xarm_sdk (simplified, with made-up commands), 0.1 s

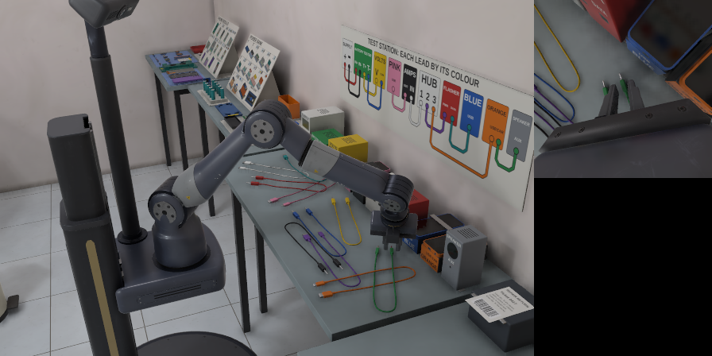R 577 -259 828, 22 35 -91, 84 -54 -1, 20. Base. Camera -89 -1303 1638, 27 85 -45, 95 -32 -4
arm.set_servo_cartesian([576.9, -259.0, 828.0, -179.6, -24.4, 57.1])
arm.set_gripper_position(153)
base.move(0.0, 0.0, 0.0)

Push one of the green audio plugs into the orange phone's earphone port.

arm.set_servo_cartesian([576.3, -259.2, 816.2, -179.7, -24.3, 56.9])
base.move(0.1, -0.3, 0.0)
